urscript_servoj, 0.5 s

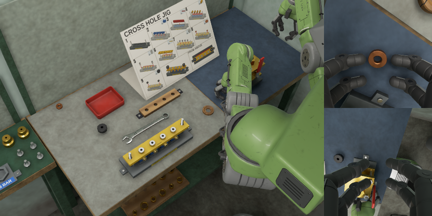R joints 36 9 85 22 113 156 -117, 474 -483 225, 0 0 -100, -97 -24 0, 24, tips 18 -20 146, 18 20 147, -18 20 146, -18 -20 147. L joints -47 52 -1 33 148 102 45, 480 -235 -2, 0 0 -100, 87 50 0, 33, tips 18 25 131, 18 -25 131, -18 -25 131, -18 26 131. Torso joints 770. Base. Camera -112 603 1210, 47 -38 -79, -62 -79 1
servoj([0.6243, 0.1654, 1.4757, 0.3803, 1.9665, 2.7253, -2.0373]) # right
rq_move(207) # right
set_thumb([0.018, -0.020, 0.146]) # right
set_index([0.018, 0.020, 0.147]) # right
set_middle([-0.018, 0.020, 0.146]) # right
set_ring([-0.018, -0.020, 0.147]) # right
servoj([-0.8247, 0.9046, -0.0088, 0.5802, 2.5887, 1.7777, 0.7933]) # left
rq_move(188) # left
set_thumb([0.018, 0.025, 0.131]) # left
set_index([0.018, -0.025, 0.131]) # left
set_middle([-0.018, -0.025, 0.131]) # left
set_ring([-0.018, 0.026, 0.131]) # left
set_torso([0.770])
set_base([0.000, 0.000, 0.0000])

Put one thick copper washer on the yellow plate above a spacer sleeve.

servoj([0.6238, 0.1686, 1.4723, 0.3799, 1.9668, 2.7246, -2.0363]) # right
servoj([-0.8238, 0.9143, -0.0169, 0.5698, 2.5936, 1.7676, 0.7963]) # left
rq_move(241) # left
set_thumb([0.019, 0.019, 0.129]) # left
set_index([0.018, -0.014, 0.128]) # left
set_middle([-0.018, -0.014, 0.129]) # left
set_ring([-0.018, 0.015, 0.129]) # left
set_base([0.000, 0.000, -0.0004])
